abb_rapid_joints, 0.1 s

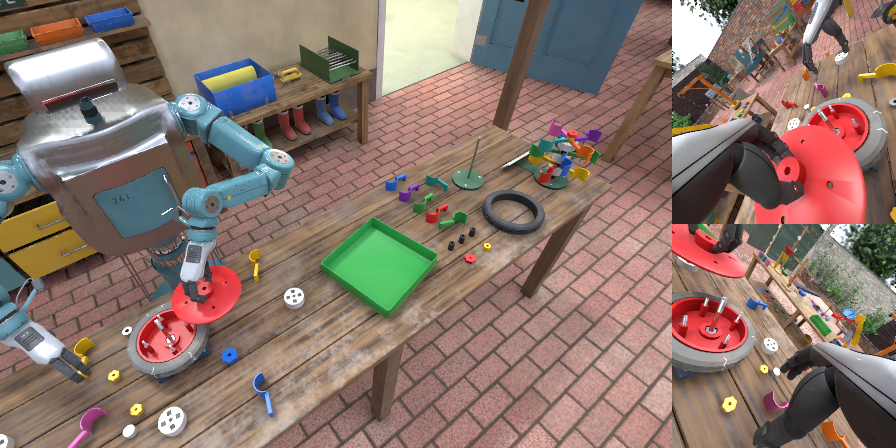R joints 38 60 -23 121 57 -74 21, 497 -291 152, 0 1 -100, 94 33 0, 80, tips 15 -1 125, 24 95 126, 7 94 125. L joints 76 27 -62 106 57 -77 23, 524 30 189, 0 0 -100, -70 72 0, 30, tips 15 -23 124, 24 -68 126, 6 -69 125. Torso joints 240. Base. Camera 1154 19 946, -58 38 -72, 59 81 -4
T_ROB_R: MoveAbsJ [37.6,59.5,-23.3,121.0,56.6,-74.3,21.3], vmax, fine, tool0;
T_ROB_R: g_MoveTo 80.3;
T_ROB_R: Set_thumb [14.7,-1.0,124.6];
T_ROB_R: Set_index [24.2,94.5,125.5];
T_ROB_R: Set_middle [6.5,93.9,125.4];
T_ROB_L: MoveAbsJ [75.9,26.8,-61.7,106.1,57.0,-77.0,23.5], vmax, fine, tool0;
T_ROB_L: g_MoveTo 30.1;
T_ROB_L: Set_thumb [14.9,-23.5,124.3];
T_ROB_L: Set_index [24.0,-68.2,125.6];
T_ROB_L: Set_middle [6.1,-69.0,125.1];
Set_torso [239.7];
Set_base [0.0,0.0,0.0];

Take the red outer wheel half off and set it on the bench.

T_ROB_R: MoveAbsJ [37.7,59.5,-23.3,121.1,56.6,-74.4,21.4], vmax, fine, tool0;
T_ROB_R: Set_thumb [14.8,-0.9,124.6];
T_ROB_R: Set_index [24.1,94.8,125.5];
T_ROB_R: Set_middle [6.4,94.0,125.4];
T_ROB_L: MoveAbsJ [73.2,34.0,-59.6,107.4,60.0,-74.2,18.0], vmax, fine, tool0;
T_ROB_L: g_MoveTo 15.7;
T_ROB_L: Set_thumb [18.5,-55.8,112.8];
T_ROB_L: Set_index [21.4,-50.2,119.7];
T_ROB_L: Set_middle [5.3,-53.4,119.2];
Set_base [0.0,0.2,0.0];
